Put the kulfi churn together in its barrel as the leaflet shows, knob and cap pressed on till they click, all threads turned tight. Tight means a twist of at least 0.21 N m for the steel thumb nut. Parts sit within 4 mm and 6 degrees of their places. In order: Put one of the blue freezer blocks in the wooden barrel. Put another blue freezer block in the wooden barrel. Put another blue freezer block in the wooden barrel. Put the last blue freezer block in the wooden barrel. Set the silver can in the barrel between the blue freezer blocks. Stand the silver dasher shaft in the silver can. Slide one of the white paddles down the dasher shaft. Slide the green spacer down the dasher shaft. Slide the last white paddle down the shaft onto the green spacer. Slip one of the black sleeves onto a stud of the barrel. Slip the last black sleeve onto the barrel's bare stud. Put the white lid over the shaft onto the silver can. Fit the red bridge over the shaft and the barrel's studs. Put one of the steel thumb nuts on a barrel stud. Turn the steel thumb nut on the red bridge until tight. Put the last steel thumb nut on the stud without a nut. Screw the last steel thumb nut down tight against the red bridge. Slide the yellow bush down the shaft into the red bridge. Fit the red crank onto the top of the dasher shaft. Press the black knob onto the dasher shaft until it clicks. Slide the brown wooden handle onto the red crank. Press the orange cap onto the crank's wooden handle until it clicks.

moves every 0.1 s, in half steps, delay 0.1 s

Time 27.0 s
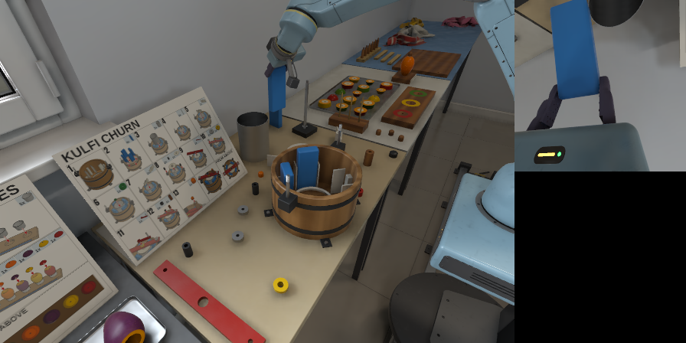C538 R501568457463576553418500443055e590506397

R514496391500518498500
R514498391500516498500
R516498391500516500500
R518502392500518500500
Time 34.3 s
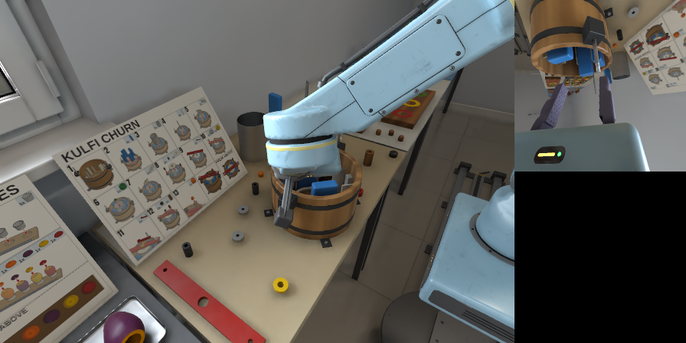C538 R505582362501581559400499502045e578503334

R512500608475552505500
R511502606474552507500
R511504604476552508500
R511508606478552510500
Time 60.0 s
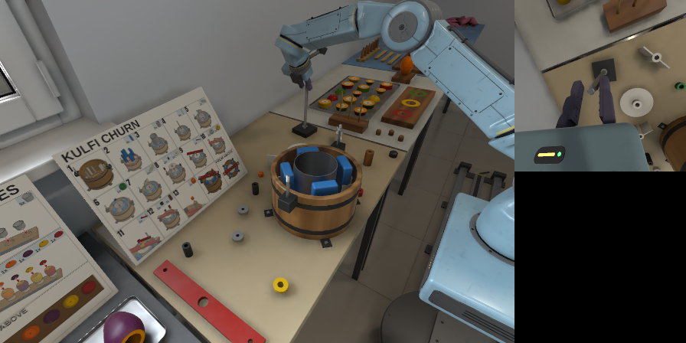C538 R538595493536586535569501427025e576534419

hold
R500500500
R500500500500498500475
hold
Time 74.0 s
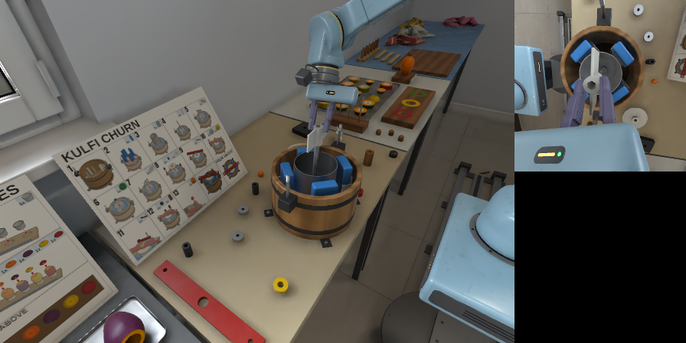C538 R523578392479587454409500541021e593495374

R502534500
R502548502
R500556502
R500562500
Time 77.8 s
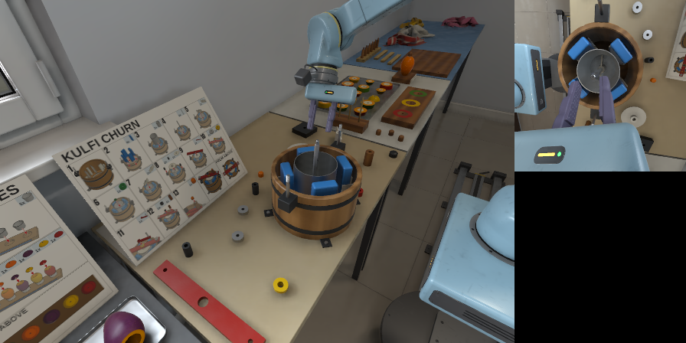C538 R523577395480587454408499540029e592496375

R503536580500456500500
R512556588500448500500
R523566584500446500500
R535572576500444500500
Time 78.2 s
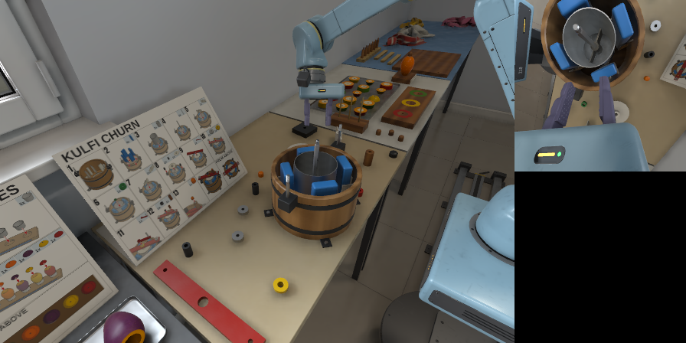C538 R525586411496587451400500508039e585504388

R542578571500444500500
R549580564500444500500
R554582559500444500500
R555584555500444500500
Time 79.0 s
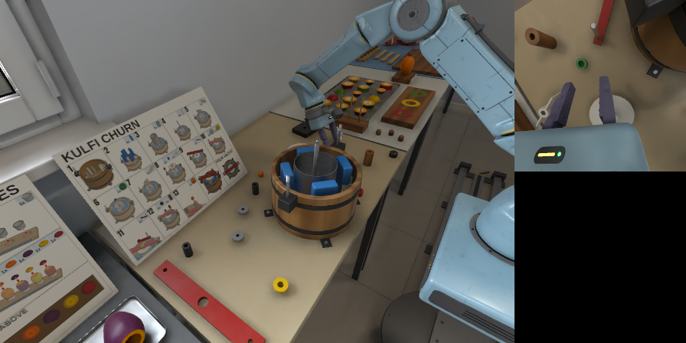C538 R546621437534587464428499431039e576525411

R523538506500482500500
R510518502502492500500
hold
hold
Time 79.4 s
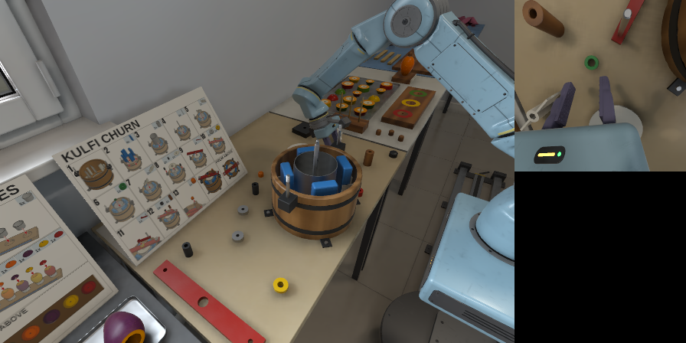C538 R551628439539587469438499422039e575529414

R500500498
hold
hold
hold
R510516492
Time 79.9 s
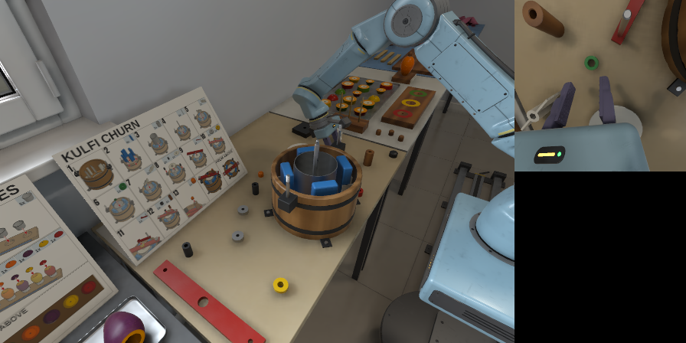C538 R551628439539587469438500422039e575528413

R519532483
R522540480
R521536484
R516528489e504508511
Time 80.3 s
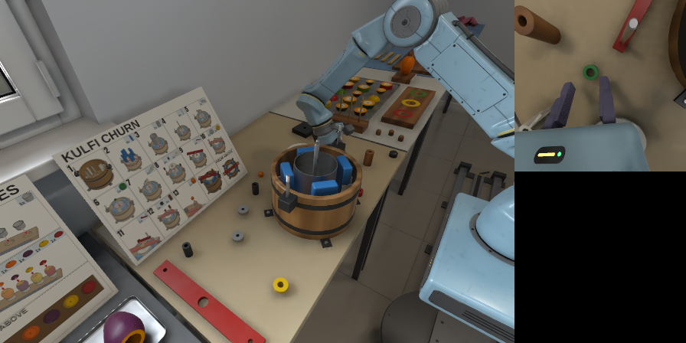C538 R554633436539587469438500422039e575529414

R513518496
hold
R502502500
R500502500500500500461
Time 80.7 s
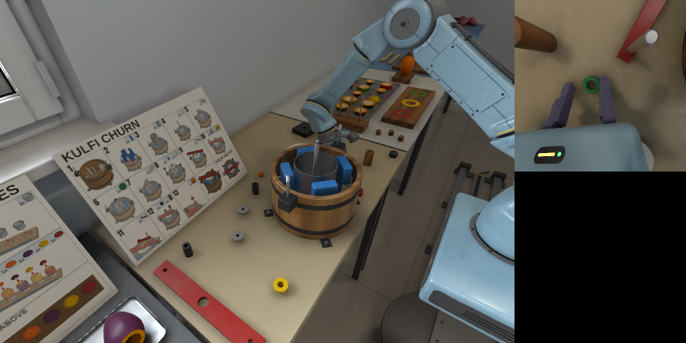C538 R557637435539587469437500422039e576530416

hold
hold
hold
hold
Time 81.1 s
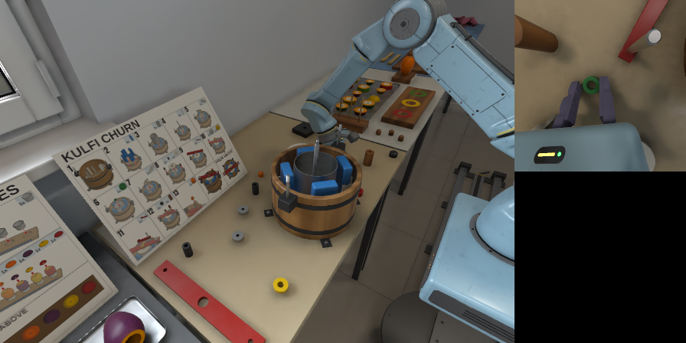C538 R557637435539587469437500422024e576530416

hold
hold
hold
R496480497
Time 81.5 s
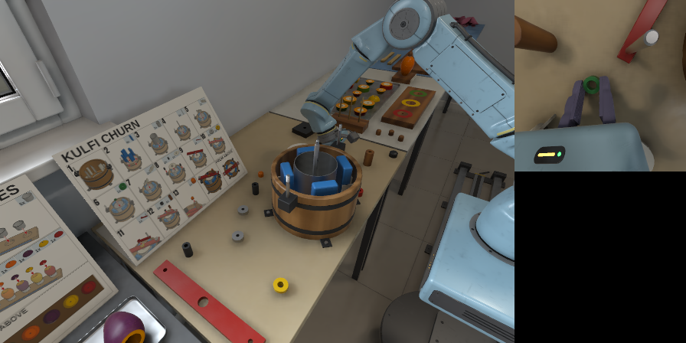C538 R557637435539587469437500422023e575530416

R491456496
R481426490
R472408487
R468400484
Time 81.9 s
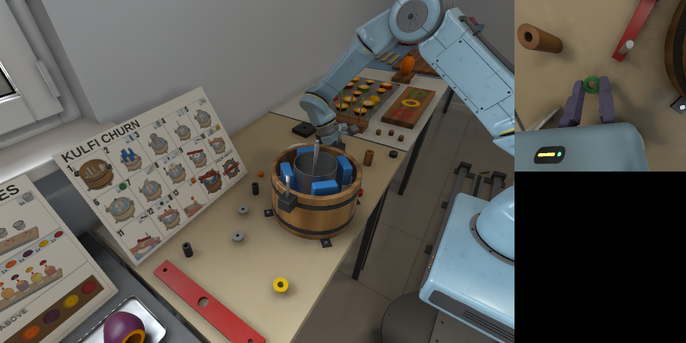C538 R555629434538587469437500422023e577525412

R467402482
R465402479
R462400473
R458408462
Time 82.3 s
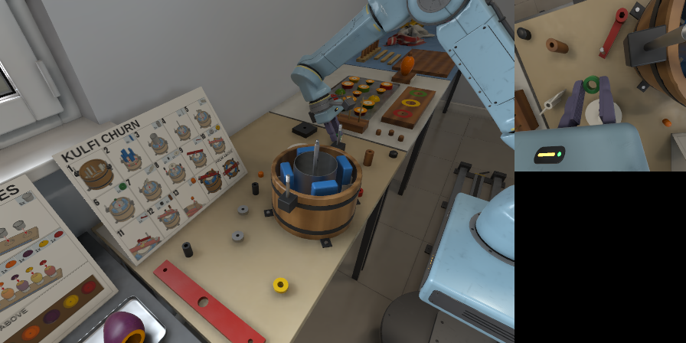C538 R547607430538587469437500422023e580516403

R454416453500500498500
R451430438
R448444427
R446458417
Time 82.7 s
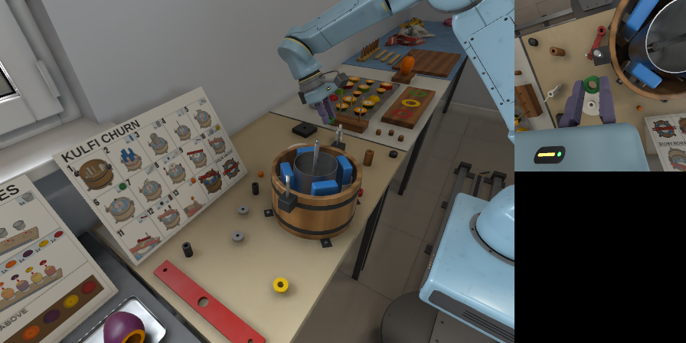C538 R538588420539587469437501422023e580510395

R449468413
R453472414
R459470423
R472476444
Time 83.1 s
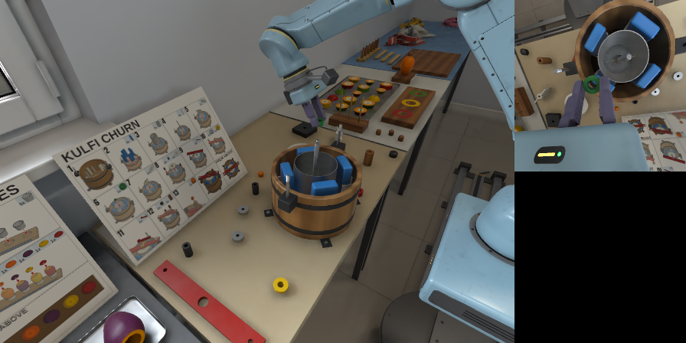C538 R526580401539587469437501422023e577508386

R484482465
R493492482
hold
R500500500
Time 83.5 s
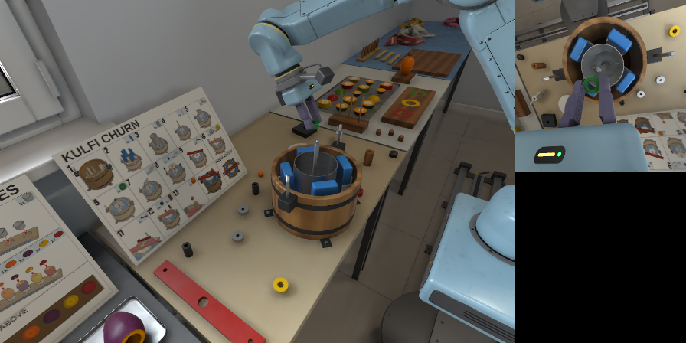C538 R522576392539587469437500422023e576507382

hold
hold
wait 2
R506512491
R510524481498500500500
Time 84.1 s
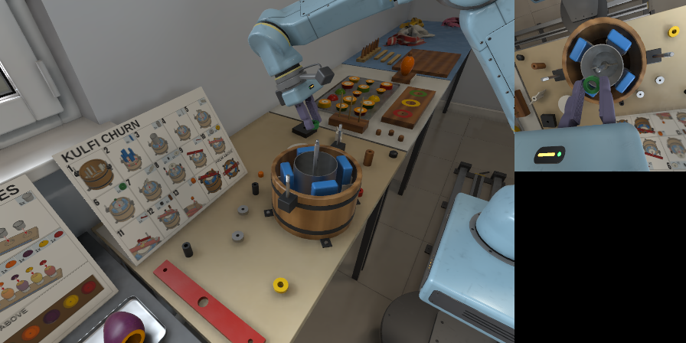C538 R522576392539587469437500422023e576507382

R510526479
R507524487
R505522495
R502520498
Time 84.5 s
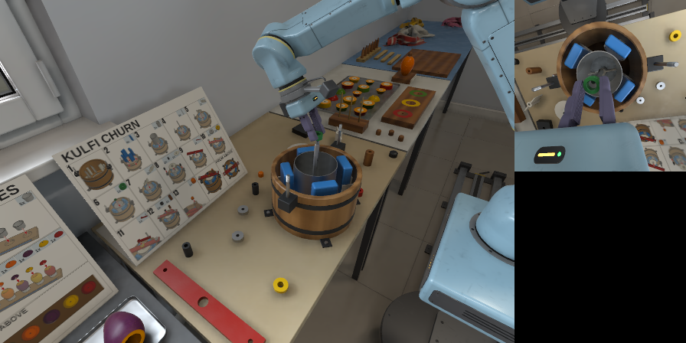C538 R524582389539586468437500422023e576507381

R500520500
R500520500
R502526502
R502532502
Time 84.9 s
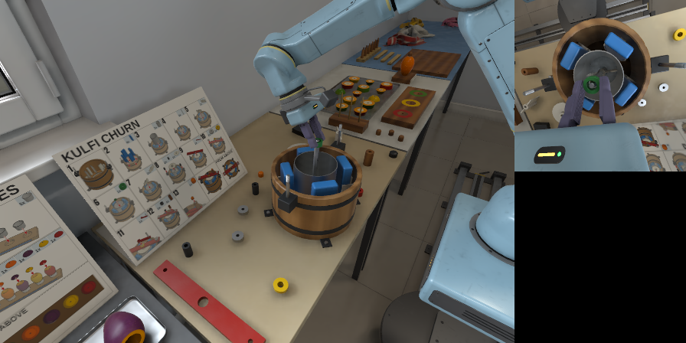C538 R524586389539586468437500422023e575508381

R500544500
R500554500
R500560500
R500560502
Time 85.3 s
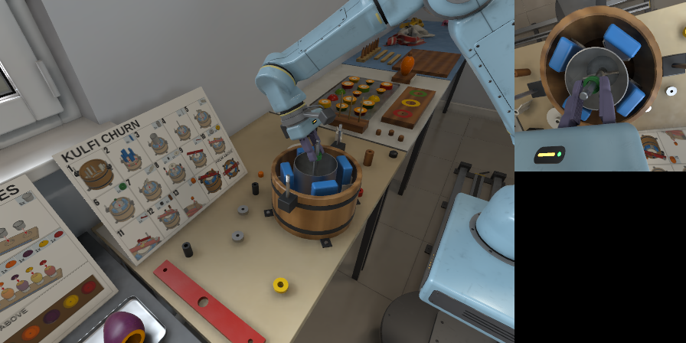C538 R525597389539586468437500422023e572510383

R500552500
R500544500
R500532500
R500520500
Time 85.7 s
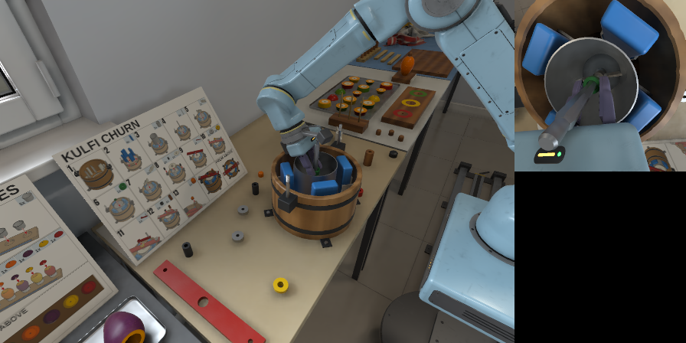C538 R525608389539586468437500422023e568515385

R500508498
hold
R500500500
hold
R500500500500500500510
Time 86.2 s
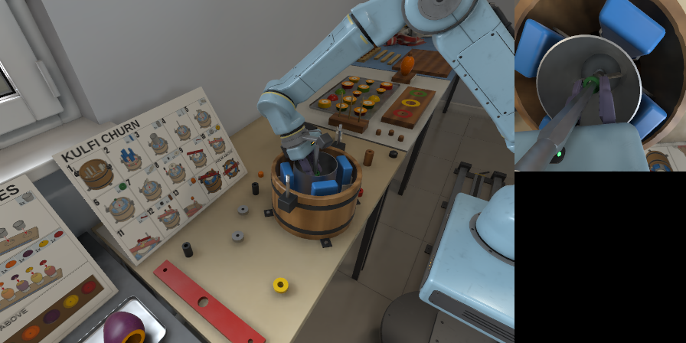C538 R525610389539586468437500422023e567516385

R500500500500500500508
hold
hold
hold
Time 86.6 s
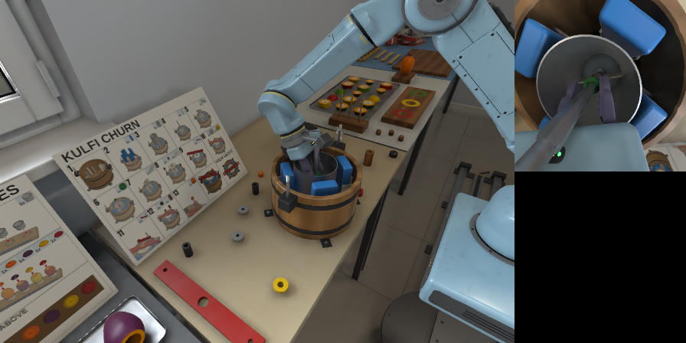C538 R525610389539586468437500422031e567516385

hold
hold
R498482498
R498462498
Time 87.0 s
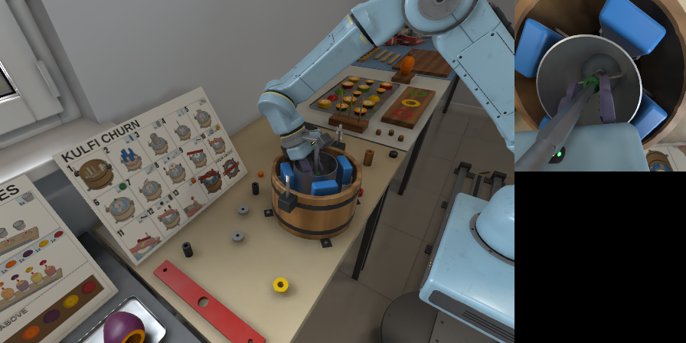C538 R525609389539586468437500422031e567516385

R498450498
R500448498
R500446500
R500444500
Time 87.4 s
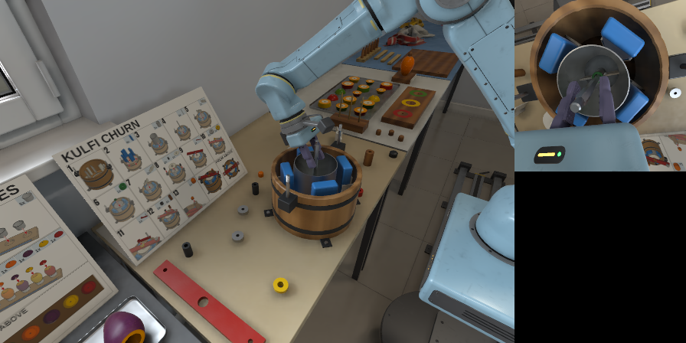C538 R524598388539587468437500422031e570512383

R500444500
R500440500
R500434500
R501434504500498498500
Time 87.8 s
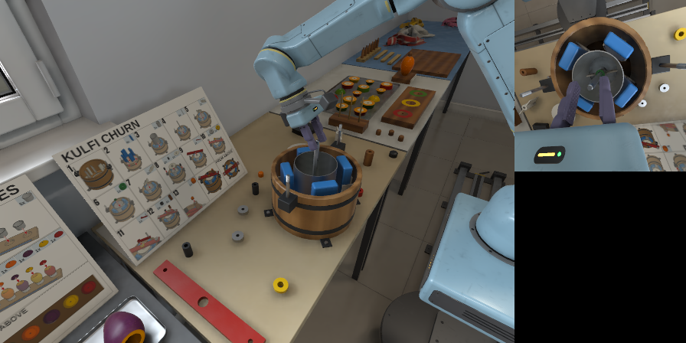C538 R524585388539587468437500422031e575508381

R508452522500492498500
R517480542500482500506
R530512571500462500500
R538534589500444500500
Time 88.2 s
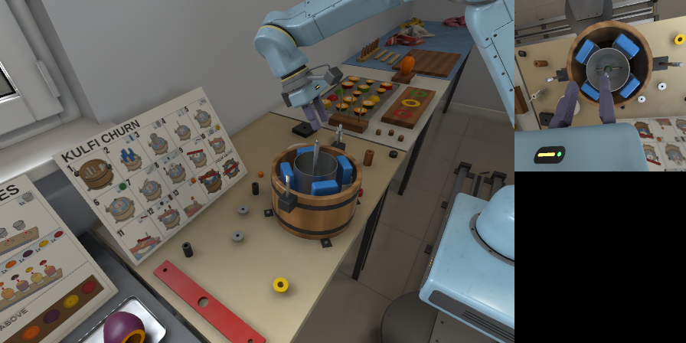C538 R527577395542587473446500416036e578506381

R543544596500434500500
R547548596500432500500
R549552595500430500500
R548556592500430500500
